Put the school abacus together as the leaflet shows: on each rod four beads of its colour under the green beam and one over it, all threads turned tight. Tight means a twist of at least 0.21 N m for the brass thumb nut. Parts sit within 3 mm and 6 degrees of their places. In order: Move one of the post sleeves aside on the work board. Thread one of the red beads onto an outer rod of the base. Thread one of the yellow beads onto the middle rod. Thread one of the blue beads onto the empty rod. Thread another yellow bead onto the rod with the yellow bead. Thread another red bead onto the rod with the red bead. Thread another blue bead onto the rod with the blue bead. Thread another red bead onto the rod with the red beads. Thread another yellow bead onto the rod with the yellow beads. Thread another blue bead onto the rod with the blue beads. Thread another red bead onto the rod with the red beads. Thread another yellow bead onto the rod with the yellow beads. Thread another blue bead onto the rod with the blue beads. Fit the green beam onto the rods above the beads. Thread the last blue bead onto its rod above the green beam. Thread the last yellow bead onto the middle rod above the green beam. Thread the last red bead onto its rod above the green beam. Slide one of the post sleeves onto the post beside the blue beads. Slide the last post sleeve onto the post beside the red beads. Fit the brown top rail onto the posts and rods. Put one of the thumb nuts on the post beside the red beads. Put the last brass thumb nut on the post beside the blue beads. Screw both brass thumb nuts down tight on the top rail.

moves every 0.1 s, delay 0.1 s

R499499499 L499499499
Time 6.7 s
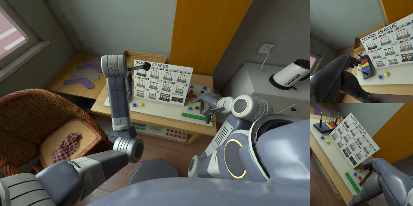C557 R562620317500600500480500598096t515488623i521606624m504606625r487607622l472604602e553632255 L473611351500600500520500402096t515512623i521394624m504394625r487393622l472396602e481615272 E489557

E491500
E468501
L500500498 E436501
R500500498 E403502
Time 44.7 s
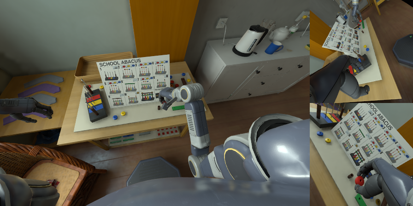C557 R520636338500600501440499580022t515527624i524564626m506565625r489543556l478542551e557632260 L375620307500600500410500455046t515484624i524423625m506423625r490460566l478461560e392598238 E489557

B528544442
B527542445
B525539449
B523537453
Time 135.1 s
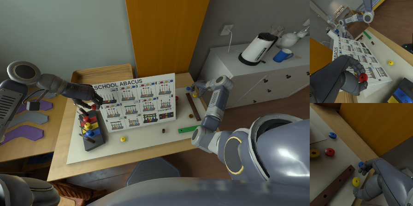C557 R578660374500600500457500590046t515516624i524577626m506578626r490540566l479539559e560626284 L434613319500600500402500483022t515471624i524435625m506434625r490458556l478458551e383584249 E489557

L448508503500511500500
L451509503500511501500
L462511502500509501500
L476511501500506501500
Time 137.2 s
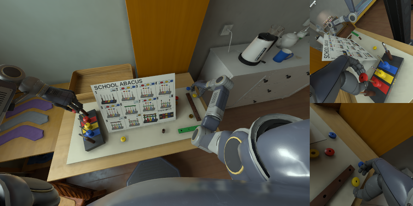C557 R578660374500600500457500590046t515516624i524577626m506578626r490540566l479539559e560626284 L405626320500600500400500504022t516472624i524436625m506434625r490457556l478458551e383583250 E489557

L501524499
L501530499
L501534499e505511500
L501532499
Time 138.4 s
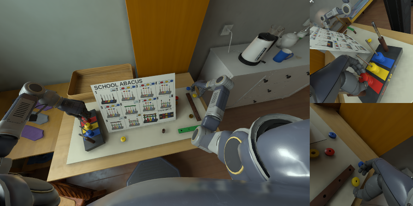C557 R578660374500600500457500590046t515516624i524577626m506578626r490540566l479539559e560626284 L405647321500600500400500504022t516472624i524436624m506434625r490457556l478458551e387591250 E489557

R500513498t500512500i499487500m500487500 Lt500501500i500498500m500498500
R501509499t500504500m500494500 L500496499t500502500i500497500m500497500
Rt500499499i500498499m500498499 L500483499t500503500i500496500m500496500
R501503499t500506498i500497499m500496498r500500499 L500467499t500508500i500492500m500492500r500501502l500501501
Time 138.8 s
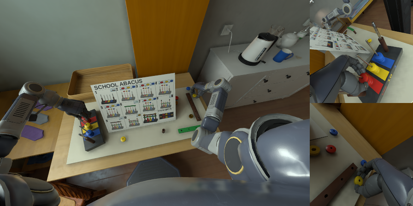C557 R578665374500600500457500590024t515526625i524565626m506565626r490540566l479539559e560627283 L405646321500600500400500504026t515474624i524434625m506432625r490457556l478458551e387591251 E489557

Rt501513496i499494498m500494497r500500497l500501498 L501454500t500509500i500491501m500492500r500500504l501502505e492482500
Rt501517496i499493498m499493497l501500497 L500449498t500506500i500493501m500494500r500502506l500501503e490476501
Ri499493498r500500497l501501497 L490455492500499500500i500496500r500501503l501502505
Rr500500497l501501497 L477467485500497500500i500498500r500503504l501501504
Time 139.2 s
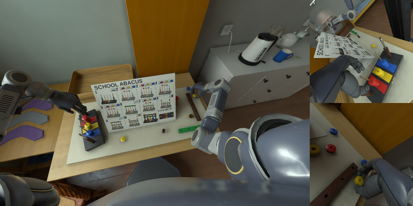C557 R578666374500600500457500590022t516527624i524564625m506565625r490540564l479539557e560627283 L404628320500600500400500504044t515483624i524425625m506424625r490458560l478460554e383584250 E489557

Rm500493498r500500497 L465483477500495500500r500502503
R500498499r500500497l500500498 L458496473500495500500r500501503e495493477
R500487498r500501497l500500498 L455502471500495500500l500500502e493484477
R499475497 L456503471500495500500r500499502e494484480
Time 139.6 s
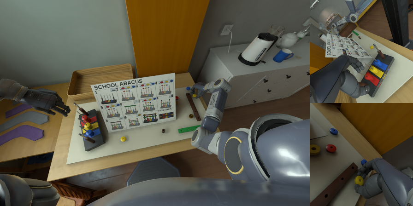C557 R578665374500600500457500590022t515527624i524564625m506565625r490540560l479540554e560627283 L390620312500600500400500498046t515484624i524423625m506423625r490461564l479461558e380579242 E489557

R494468491 L462502475500495500500
R487468483m500492497r500501498l500501498 L471501480500496500500
R480471473 L484500489
R474474465
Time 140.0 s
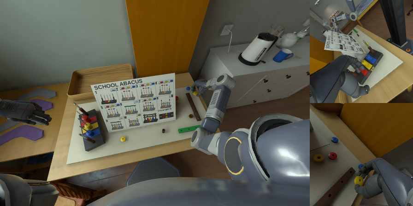C557 R575653370500600500457500590022t515527624i524564625m506565625r490541558l479540552e559627282 L373621301501600501400501491046t515484624i524423625m506423625r490460566l478461560e379575235 E489557

R473475462500501501500r499501499l500501499 L501499499
R472475462
R472475462
R472475463499500500500
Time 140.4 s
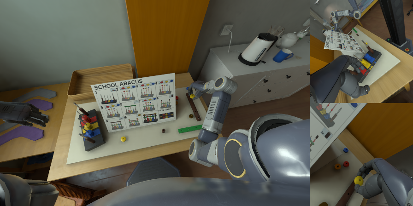C557 R565643356500600501458499591022t515527624i524564625m507565625r490542556l478541551e556631270 L372621300501600501400501491046t515484624i524423625m506423625r490460566l478461560e379575234 E489557

R471475463
R471475463
R469477465
R465478467499501501500
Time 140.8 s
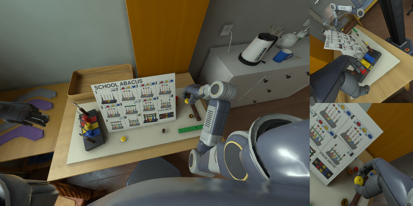C557 R550631338500600501459499591022t515527624i524564625m507565625r489543556l478542550e554632261 L372621300500600500400500491046t515484624i524423625m506423625r490460566l478461560e379575235 E489557

R461481470
R458483473
R456486477500497500500
R454488481500494500500
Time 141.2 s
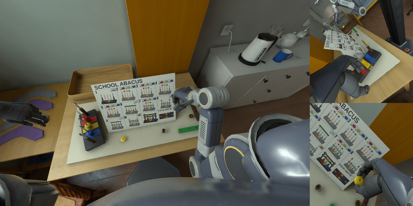C557 R533622325500600500459500591022t515527624i524564625m507565625r489543556l478542550e555632258 L372621301500600500400500491046t515484624i524423625m506423625r490460566l478461560e379575235 E489557

R452492485500492501500
R450495488500491501500
R449497491500491500500
R448498494499492500500
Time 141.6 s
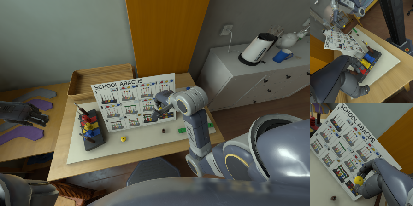C557 R511618318500600501450499586022t515527624i524564625m507565625r489543556l478542550e553632265 L372621301500600500400500491046t515484624i524423625m506423625r490460566l478461560e379575235 E489557

R448499495499493501500
R448500496500493501500
R448500496500493501500
R448500496500493501500
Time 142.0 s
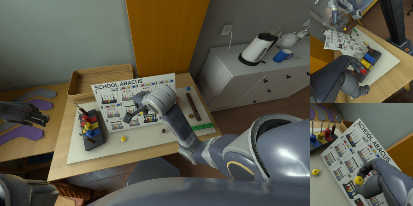C557 R488618316501600500440500580022t515527624i524564625m507565625r489543556l478542550e545629276 L372621300500600500400500491046t515484624i524423625m506423625r490460566l478461560e379575235 E489557

R448500495500492501500
R449500496501492501500
R448499496501493501500
R448499496500493501500
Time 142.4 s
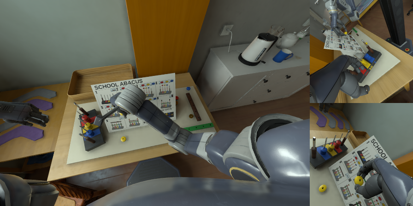C557 R465618315501600500432500573022t515527624i524564625m507565625r489543556l478542550e534624283 L372621300500600500400500491046t515484624i524423625m506423625r490460566l478461560e379575235 E489557

R448500496500493501500
R448500496500493501500
R448499496500493501500
R449499497500492501500
